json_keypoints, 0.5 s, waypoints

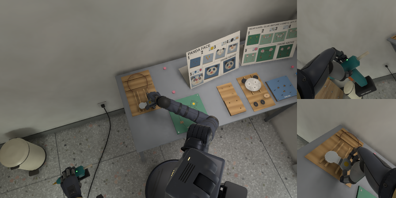R 401 -450 61, 11 10 -99, 71 -70 1, 24, tips 17 20 106, 17 73 107, 6 44 68, -10 40 60, -21 39 54. L 579 135 312, 41 -38 -83, -62 55 -56, 35, tips 15 -25 124, 21 -74 126, 4 -75 125, -12 -75 121, -27 -70 109. Base. Camera 197 81 1440, 15 -37 -92, -94 -35 -1
{"right": {"points": [387.6, -462.4, 179.7, 385.1, -435.2, 60.8, 416.1, -465.8, 61.2], "thumb": [16.8, 20.0, 106.4], "index": [17.0, 73.3, 107.4], "middle": [6.2, 43.9, 67.6], "ring": [-9.6, 39.7, 60.0], "little": [-21.0, 39.3, 54.1]}, "left": {"points": [529.3, 180.3, 411.3, 562.0, 150.3, 296.4, 596.1, 119.7, 327.4], "thumb": [15.4, -24.6, 124.3], "index": [20.6, -74.5, 125.9], "middle": [4.0, -75.2, 125.2], "ring": [-12.2, -75.1, 121.5], "little": [-27.0, -70.0, 108.9]}, "base": [0.0, 0.0, 0.000]}

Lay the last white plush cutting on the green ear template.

{"right": {"points": [283.1, -516.9, 229.8, 278.9, -495.1, 110.9, 304.7, -509.2, 111.1], "thumb": [17.2, 26.6, 104.6], "index": [17.4, 68.2, 106.0], "middle": [6.2, 43.9, 63.2], "ring": [-9.6, 40.7, 57.0], "little": [-21.0, 40.4, 52.1]}, "left": {"points": [528.3, 179.7, 413.4, 565.8, 145.7, 302.7, 590.8, 123.2, 325.6], "thumb": [16.8, -65.6, 106.2], "index": [20.1, -49.5, 119.4], "middle": [4.4, -65.1, 122.9], "ring": [-12.5, -70.8, 120.7], "little": [-26.9, -69.3, 108.9]}, "base": [0.3, 0.0, 0.000]}
